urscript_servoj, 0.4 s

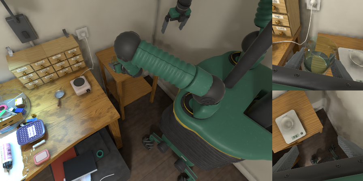R joints -16 11 -2 116 -14 42 46, 480 -136 1045, 25 -11 -96, -39 -92 0, 110. L joints 34 64 31 118 -7 -51 -38, 631 206 862, 87 -8 -49, -15 -98 -10, 64. Torso joints 653. Base. Camera 5 598 1580, 42 -40 -82, -67 -75 2
servoj([-0.2837, 0.1837, -0.0430, 2.0209, -0.2360, 0.7260, 0.8010]) # right
rq_move(1) # right
servoj([0.5978, 1.1105, 0.5432, 2.0635, -0.1253, -0.8973, -0.6602]) # left
rq_move(107) # left
set_torso([0.653])
set_base([0.000, 0.000, 0.0000])

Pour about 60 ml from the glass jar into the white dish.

servoj([-0.2832, 0.1818, -0.0428, 2.0217, -0.2349, 0.7270, 0.7999]) # right
rq_move(0) # right
servoj([0.3796, 1.1713, 0.5221, 1.8275, -0.0758, -0.7636, -0.8176]) # left
rq_move(130) # left
set_base([0.000, 0.000, 0.0001])
